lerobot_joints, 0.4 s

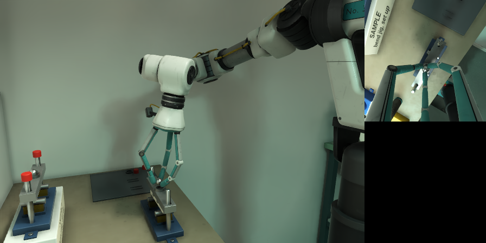R joints 32 70 -42 125 -118 87 49, 394 -290 110, 18 -4 -98, -98 4 -18, 16, tips 0 -13 199, 12 7 199, -14 7 199. Torso joints 439. Base. Camera 582 363 416, -36 -91 -21, -93 36 0
{"j1.pos": 31.5, "j2.pos": 69.9, "j3.pos": -42.1, "j4.pos": 124.7, "j5.pos": -118.5, "j6.pos": 87.0, "j7.pos": 49.1, "grip.pos": 9, "thumb_x.pos": 0.0, "thumb_y.pos": -13.2, "thumb_z.pos": 198.6, "index_x.pos": 11.9, "index_y.pos": 7.0, "index_z.pos": 199.1, "middle_x.pos": -13.8, "middle_y.pos": 7.4, "middle_z.pos": 198.8, "t1.pos": 439.5, "forward.pos": 0.0, "left.pos": 0.0, "turn_left.pos": 0.0}

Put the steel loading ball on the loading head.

{"j1.pos": 30.7, "j2.pos": 69.9, "j3.pos": -42.5, "j4.pos": 124.3, "j5.pos": -119.3, "j6.pos": 85.9, "j7.pos": 48.9, "grip.pos": 0, "thumb_x.pos": 0.0, "thumb_y.pos": -10.7, "thumb_z.pos": 198.1, "index_x.pos": 7.9, "index_y.pos": 4.5, "index_z.pos": 198.1, "middle_x.pos": -9.3, "middle_y.pos": 5.4, "middle_z.pos": 197.8, "t1.pos": 439.5, "forward.pos": 0.0, "left.pos": -0.1, "turn_left.pos": 0.0}
